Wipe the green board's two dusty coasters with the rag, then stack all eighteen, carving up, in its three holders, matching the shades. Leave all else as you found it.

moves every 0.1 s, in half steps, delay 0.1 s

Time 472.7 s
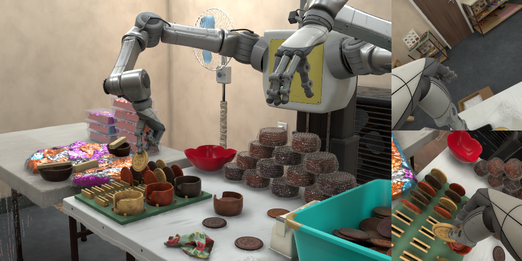C512 R455597624469591474569541560000t517540634i519558635m507547569r489545561e457497690 L549532497500600500570500572104t509510633i525388635m506387635r489387631e648516533

R501510442476500526500e509496464
R499512440474500526500
R499516440474500526500
R499522440476498526500
R497536452482498522500
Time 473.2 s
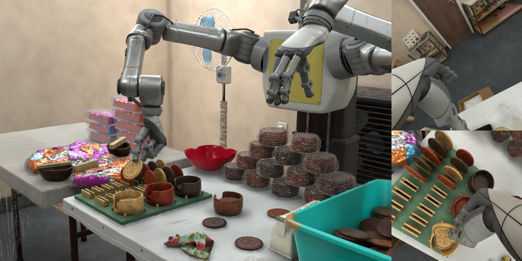C512 R453600606448573456556568548000t517540634i519558635m507548568r489546561e460496680 L549532497500600500570500571104t509510633i525388635m506387635r489387631e648516533

R497544468486500514500
R500530486492500508500
hold
R500500506
hold
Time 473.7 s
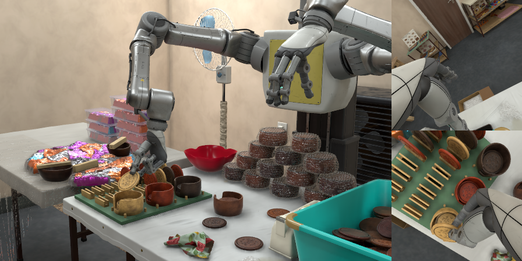C512 R453607599442564450548577542000t517540634i519558635m507548568r489546561e461499674 L549532497500600500570500571104t509510633i525388635m506387635r489387631e648516533

hold
hold
R498522500
R496542498
R492542496
